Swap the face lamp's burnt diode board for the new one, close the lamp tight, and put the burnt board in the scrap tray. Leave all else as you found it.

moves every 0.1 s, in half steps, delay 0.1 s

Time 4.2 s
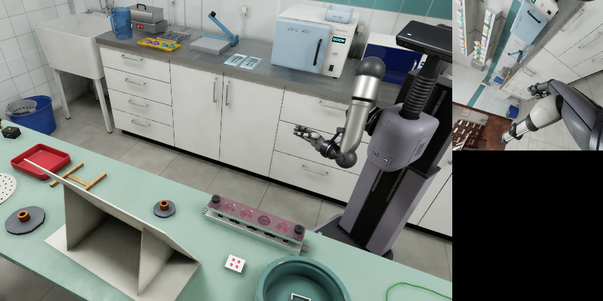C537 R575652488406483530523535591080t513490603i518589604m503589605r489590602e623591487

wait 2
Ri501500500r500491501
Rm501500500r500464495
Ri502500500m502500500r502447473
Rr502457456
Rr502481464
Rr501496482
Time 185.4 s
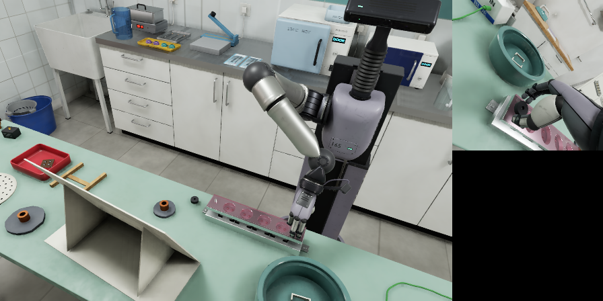C537 R561668388500600501464501407033t513516605i520562606m505562605r492534555e525589462

R501496499497414500500
hold
hold
hold
hold
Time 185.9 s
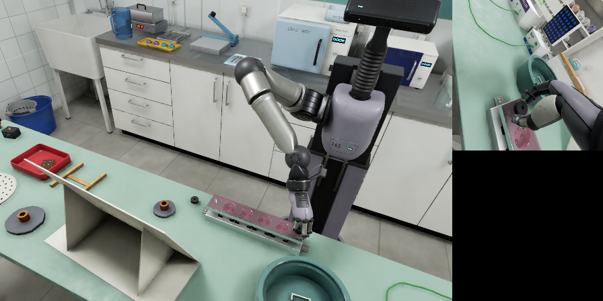C537 R561668388499600500511500401033t513516605i520562606m505562605r492534555e523589467

R501502499500506500500t500504500i500496500m500497500
R501502499499512499500t500512500i500488500m500489500
R503502500499518499500t500505499i500496499m500498499
R503500500500526500500t501511497i499496498m500497498r500500498
R504502499503560500500t502517494i499496497m500496497
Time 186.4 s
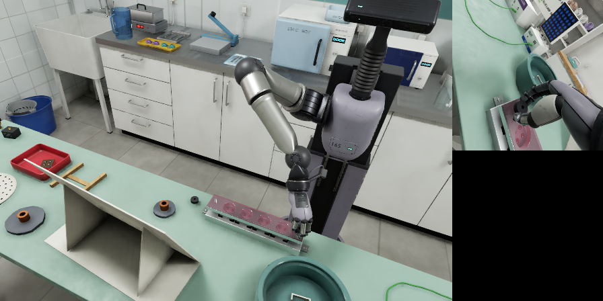C537 R561668388500600500505500400022t512521605i520555605m505556605r492534555e523589466

R506500497503598500500t503520494i499493498m499493498r500500498
R506498495500630500500t503518494i499493498r500500498
R504498493497646503500t504518494i499492498r500500498
R502498493497652503500m500495498r500500498
R502498493497652503500r500500498
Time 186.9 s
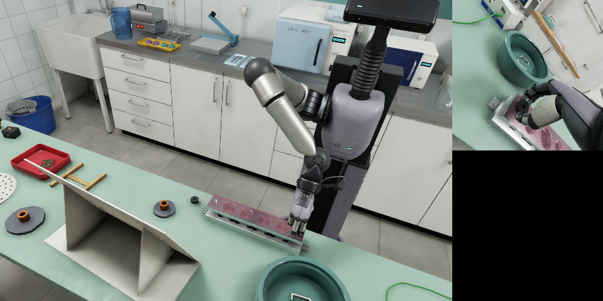C537 R561669388501600501438501421018t509523604i520554604m505554604r492534552e535584453

R502498493499652501500t506519494r500500498
R502498496500652503500
R502498496500654503500t508520494r500500498
R502498496501654501500
R500498494501652501500
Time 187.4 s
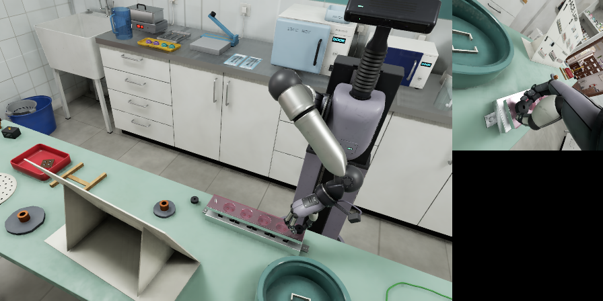C537 R561669388500600500401500513018t509523604i520554604m505554604r492534549e548589438

R499498496500652500500t508519494r500501499
R499498496501652501500
R497498497500652500500
R497498497501652501500
R496498498500652500500t507517495i498490498m500493498r500501499
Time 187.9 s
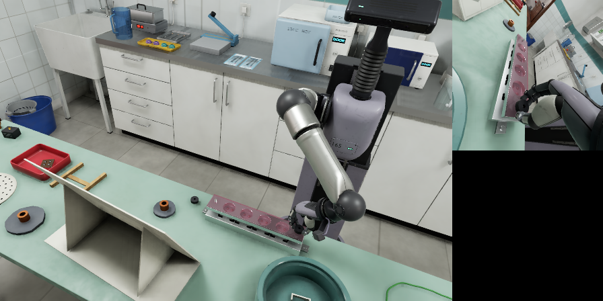C537 R561669388500600500461500592018t510525604i520555605m505555604r492535548e550599431

R497498500500654500500
R497500500500654500500e421532533
R499500501500654500500e396540553
R499500501501654499500e380550573
R499498501501654499500e384540589
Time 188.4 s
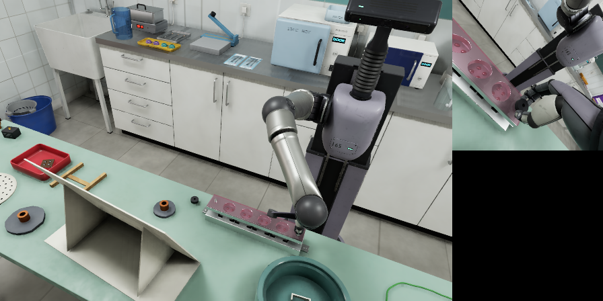C537 R561669388499600499559501581018t513525604i520556606m505555604r492536547e535605438

R499498501501654499500
R500498503500654497500t503516494i499489496
R501498501499654499500
R501498501499654499500
R503498500499652499500
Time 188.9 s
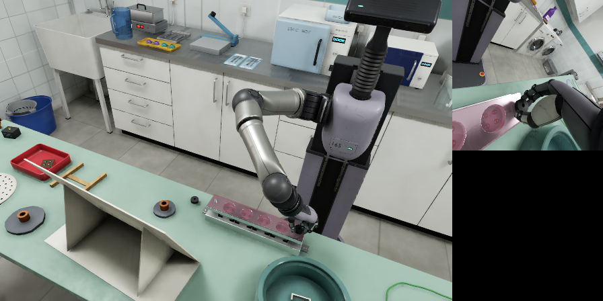C537 R561669388498600500599502490018t513524604i520556605m505554604r492536547e520604458

R507498499497652497500
R507498499497644497500e583350524
R504496499496606496500t502517495
R501496499497562497500i498493498m500497498
Rt504520494
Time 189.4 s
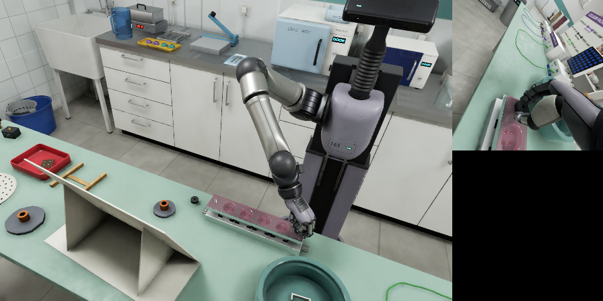C537 R561669388500600501552501414018t511522604i520553604m505552603r492536547e530582464

hold
hold
hold
R503498497499494501500t502509498i499496499m500498499
R503498497500480500500t499500500i500499500m500499500
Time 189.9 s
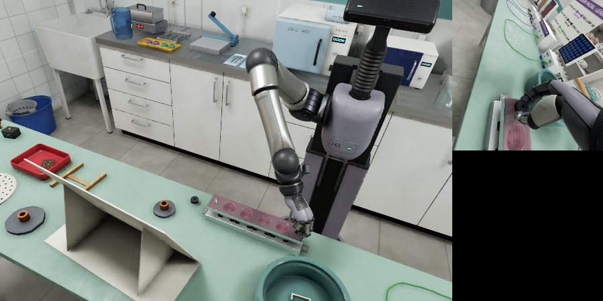C537 R561669388500600500546500411018t512523604i519555605m505553603r492536547e531580464

R504498496500442500500t500498500i500501500m500501500
R502498496501400501500t500498500i500503500m500503500e415630497
R497500497500370500500t500498499i500505500m500505500
R494498497499354499500
R500498500500348497500t500498500i500502500m500502500
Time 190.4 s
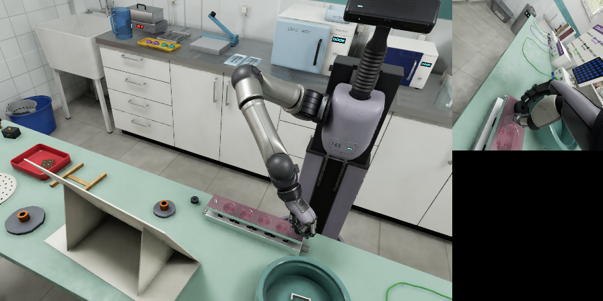C537 R561669387498600501584502446026t512519604i519558605m505557603r492536547e519601461

R504496502500346497500i500501500m500502501r500499503
R507498502500346497500i500501500m500502501r500498505
R507498502500346497500m500502501r500498505
R504498502501346499500i500501500
R504498502501346499500r500500502
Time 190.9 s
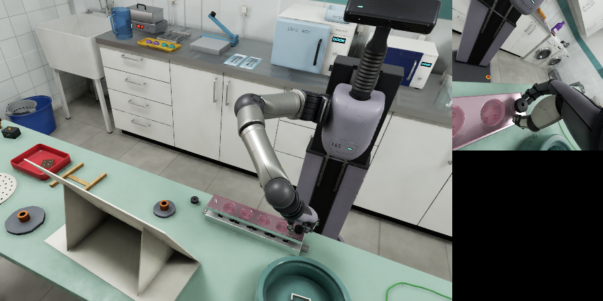C537 R561669387499600499589501546031t512517604i519561605m505560605r492534552e529610442

R504498502501348501500m500501500r500500502
R506498503501348501500r500500502
R506498503500348503500e574460462
R503498503500346503500r500500501e572432477
R500496503500346503500r500500501e567412493
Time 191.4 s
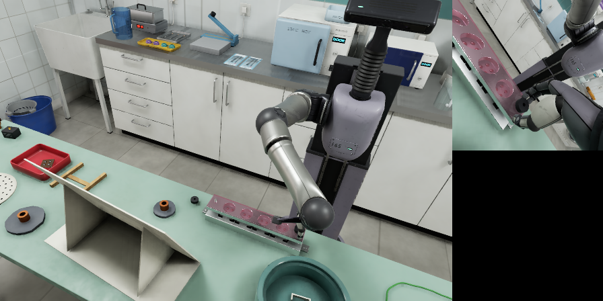C537 R562669387501600499505501600032t512517604i519561605m505561605r492534554e543607431

R498496504501348501500e549416509
R498496504501348501500t501500500
R498498504501348501500
R500498503501348501500
R500498503501348501500
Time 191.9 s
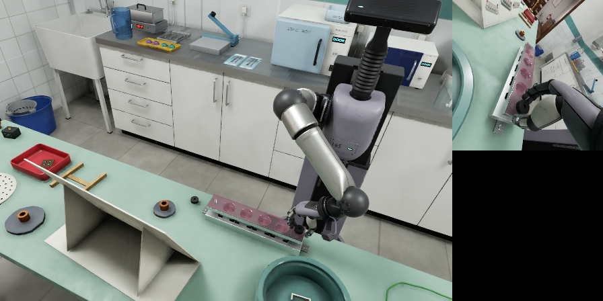C537 R561669388500600500411500545032t513517604i519562605m505561605r492534555e548593435

R501498501500348500500
R501498501500348500500m500501500
R501498501500348500500
R503498500500346500500
R503498500500346500500
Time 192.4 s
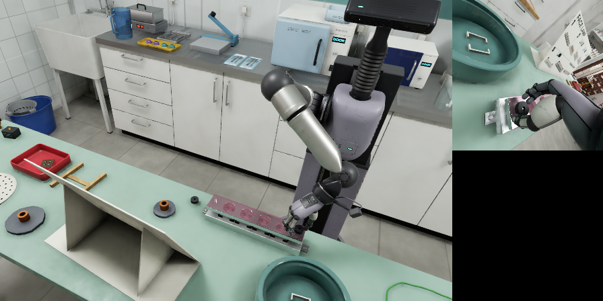C537 R561669388500600500411500454032t513517604i519562605m505562605r492534555e536587449

R503498500500348500500
R503498500499350501500
R504498502500358500500e453506573
R501496499497394500500e478494547
R500496497496438498500
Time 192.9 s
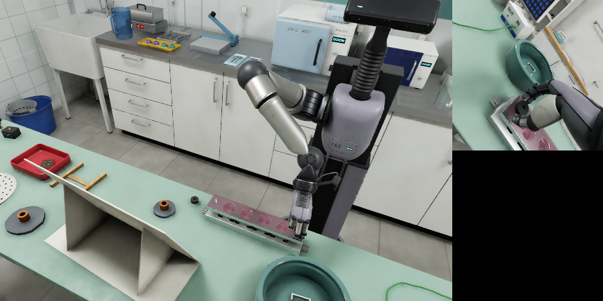C537 R561669388500600502493502400032t513517604i519562605m505562605r492534555e524588465

hold
hold
hold
hold
R503498500500506500500t500507500i501494500m500494500
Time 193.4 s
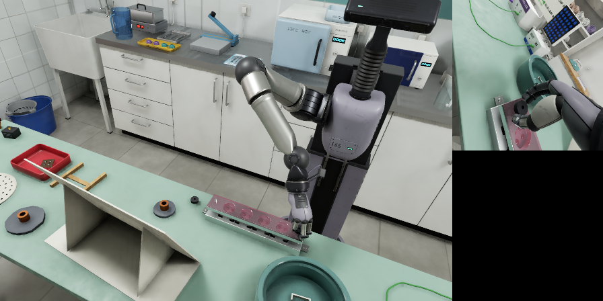C537 R561669388500600500511500401032t513517604i519562605m505562605r492534555e523588466

R503498500500512500500t500512500i501490500m500489500
R503498500500518500500i500490500m500489500
R504498499500526500500t500503499i499502500m500502500
R504500499501558501500t501509497i499500499m500502499r500500498
R504500499501594501500t503517494i499496498m500498497
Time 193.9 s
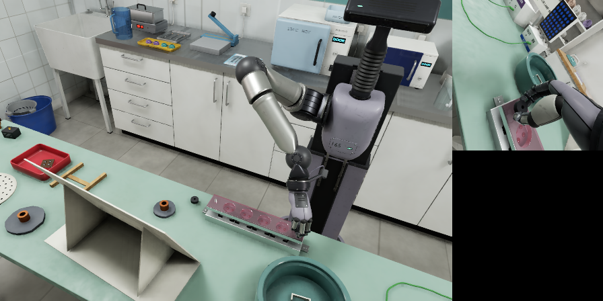C537 R561669388500600500501500400022t512521605i520556605m505556605r492534555e524587465

R504498496501624501500t503518494m500495497r500500497
R504498493499638501500t504519494i499491498m500492498
R503496492497644503500m500493499r500500498
R502496493497646503500m500494499r500500498
R502498496499646501500r500500498
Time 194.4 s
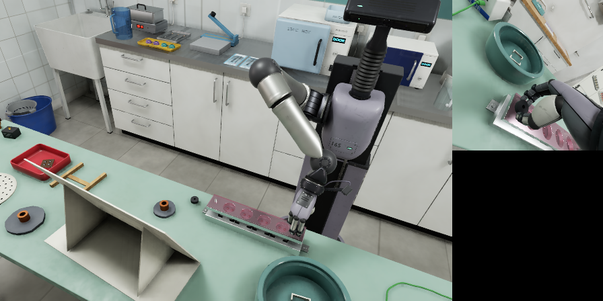C537 R561669388501600501420501440018t509523604i520554605m505553604r492534551e538584450

R502498496499646501500t507520494r500500498
R502498496500646503500t508520494i499494498r500500498
R502498496501646501500
R502498496501646501500
R502498496500638500500t509520494i499493498r500501499
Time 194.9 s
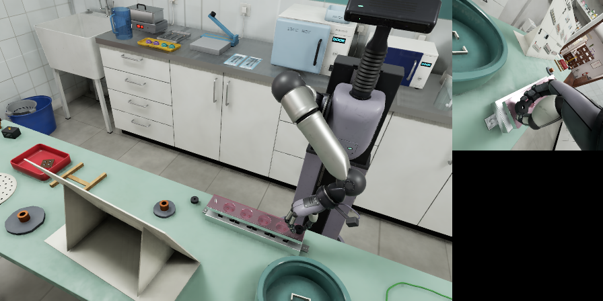C537 R561669388500600500403500525018t508524604i520554605m505554605r492534549e550589436

R502498496500602500500
Rt509518494i498491497m500493497
hold
Rm500492496r500501499
hold
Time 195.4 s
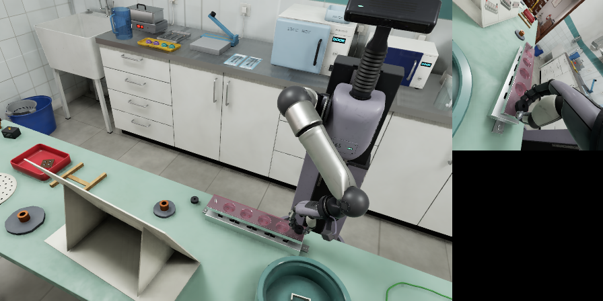C537 R562669388500600500430500571018t510525604i519556605m505555605r492535548e552594433

hold
R501500499500500500500
hold
hold
hold
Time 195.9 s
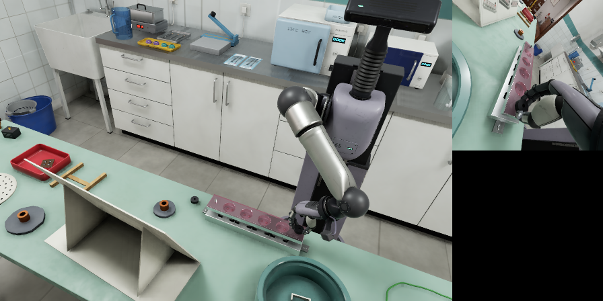C537 R562669388500600500430500572018t512525604i519556605m505555604r492536547e552594433

R501500499
hold
hold
hold
hold
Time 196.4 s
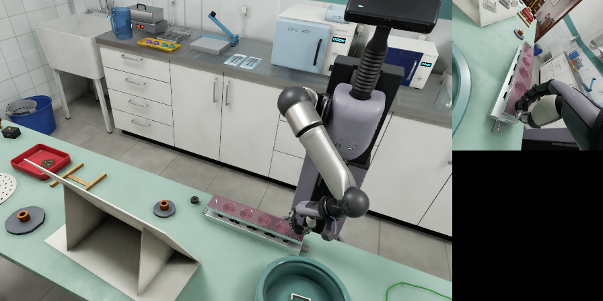C537 R562669388500600500430500572018t512525604i519557605m505555604r492536547e552594433

R499498499500494500500t503508498i499494499m500496499
R497498497500484500500t499500500i500499500m500499500
R497498497500446500500t500499500i500501500m500502500
R497498497500406500500t500498500i500503500m500503500
R497498497500372500500t501497500i500504500m500504500
R499498499500358500500t501494500i500504500m500505500r500499502
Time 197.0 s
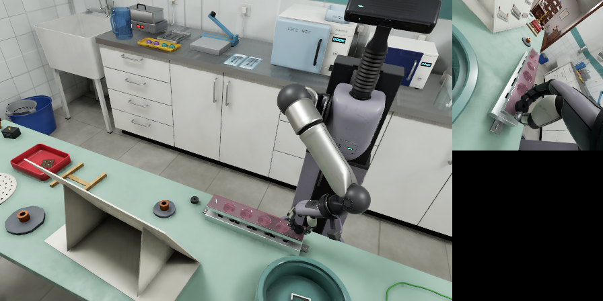C537 R561669388500600500408500538025t512522604i519560605m505558604r492536547e550590436

R500498503500354500500t501494500i500502500r500499504
R501498504500352500500t501495500m500502501r500498505
R503498503500352500500t500498500r500499505
R503498500500352500500r500499504
R503498500500352500500t500501500r500500503
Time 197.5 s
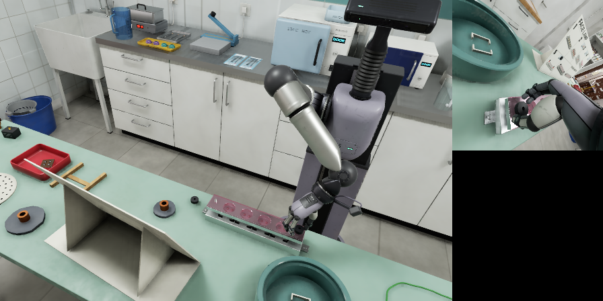C537 R561669388500600500413500450033t513516604i519562605m505562605r492534553e538584449

R503498500500354500500
R504498502500356500500
R504498502500362500500e457504568
R503498500497398500500e483492543
R500496497496440498500
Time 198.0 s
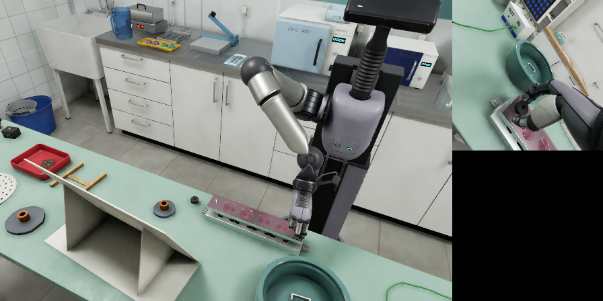C537 R561669388500600502494502400032t513517604i519562605m505562605r492534555e526585464

hold
hold
hold
hold
hold
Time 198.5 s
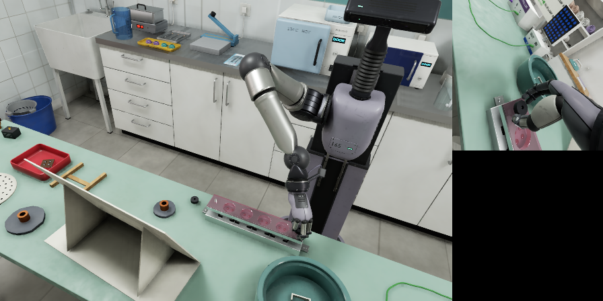C537 R561669388500600500511500401032t513517604i519562605m505562605r492534555e526585466

R503498500500502500500t500505500i500495500m501495500
R503498500501504501500
R503498500501508501500i500495500m500495500
R503498500500510500500t500499500i500495500m500494500
R503500500500514500500i500495500m500494500
R504500499500520500500i500494500m500494500
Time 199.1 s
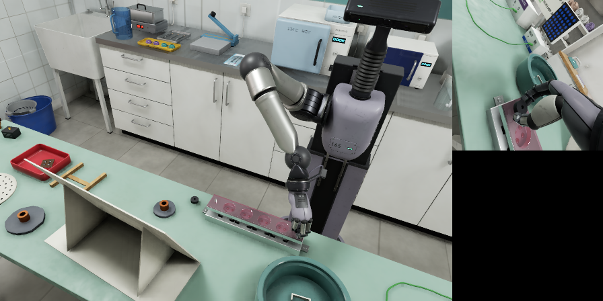C537 R561669388500600500507500400023t513519605i520555606m505554606r492534555e527584465

R503500500500544500500t500501500i500499500m500499500
R503500500500570500500t501513497i499494498m499495497r500500499
R503500500500592500500t503526492i499489495m499489494r500500498
R504498499499602501500t505534486i498483493m499483491
R504498499499604501500m499484492r500500498
